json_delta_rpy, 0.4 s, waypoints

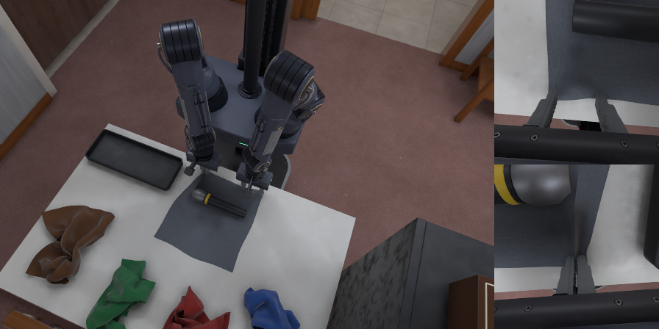R 301 -37 814, 0 0 -100, -1 -100 0, 3. L 305 144 822, 0 0 -100, 0 -100 0, 51. Base. Camera 798 261 1940, -45 -13 -88, -36 93 5

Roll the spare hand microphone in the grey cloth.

{"right": {"position": {"x": -0.3, "y": 0.7, "z": -3.4}, "rotation": {"roll": 0.1, "pitch": 0.0, "yaw": 0.1}, "grip": 0.01}, "left": {"position": {"x": 0.0, "y": -0.1, "z": -10.1}}, "base": {"forward": -0.1, "left": 0.0, "turn_left": 0.0}}
